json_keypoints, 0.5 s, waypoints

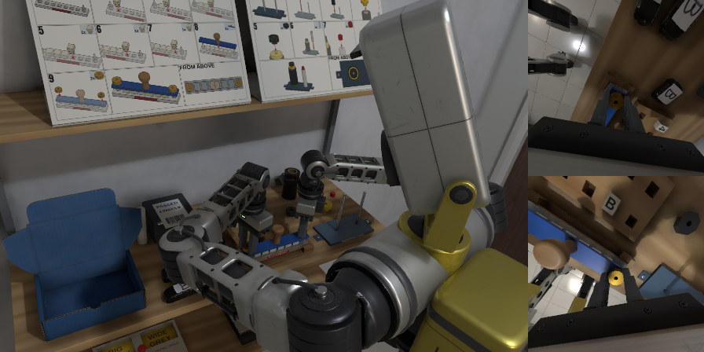R 425 -192 66, 0 0 -100, 57 -82 0, 24. L 462 -23 67, 0 0 -100, 100 5 0, 24. Base. Camera -123 526 774, 60 -60 -52, -66 -75 9
{"right": {"points": [424.8, -191.1, 185.6, 412.2, -173.4, 65.5, 437.4, -209.7, 65.7]}, "left": {"points": [462.3, -22.9, 186.5, 484.5, -21.9, 66.6, 440.4, -24.3, 66.5]}, "base": [0.0, 0.0, 0.000]}

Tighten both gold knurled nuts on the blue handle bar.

{"right": {"points": [424.9, -190.5, 185.5, 429.1, -181.8, 65.5, 420.5, -200.1, 65.6]}, "left": {"points": [461.5, -23.7, 186.5, 467.1, -32.3, 66.5, 456.1, -15.6, 66.5]}, "base": [-0.2, 0.1, 0.000]}
